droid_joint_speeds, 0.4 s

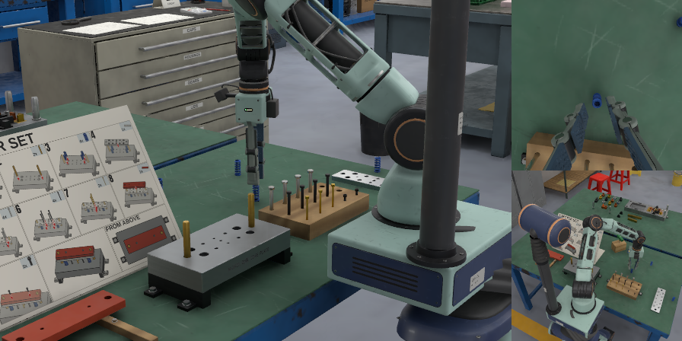R joints -23 47 -58 101 46 60 -77, 506 -149 889, -1 0 -100, 42 -91 0, 32. Torso joints 321. Base. Camera -624 1220 1484, 60 -73 -32, -77 -63 -1

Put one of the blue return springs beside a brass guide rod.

[0.03, 0.04, 0.04, 0.00, 0.03, -0.04, -0.01, 0.77, 0.000, 0.000, 0.000, 0.000]
